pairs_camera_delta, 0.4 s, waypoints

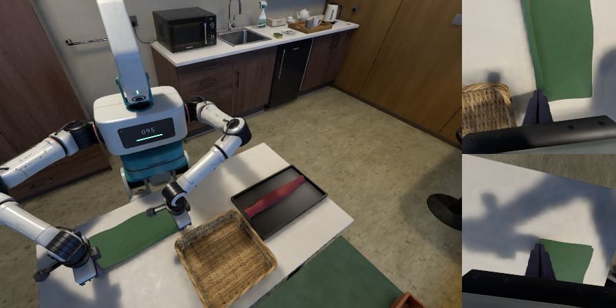R -461 412 781, -9 66 75, -56 -66 51, 2. L -206 298 912, -9 66 75, -56 -65 51, 2. Base. Camera 1651, 3 -72 -69

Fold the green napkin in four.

R: position x=+0 y=+0 z=+0 grip=+18 | L: rotation rx=+0.0 ry=+0.1 rz=-0.1 grip=+18 | base forward=+0 left=+0 turn_left=+0.0
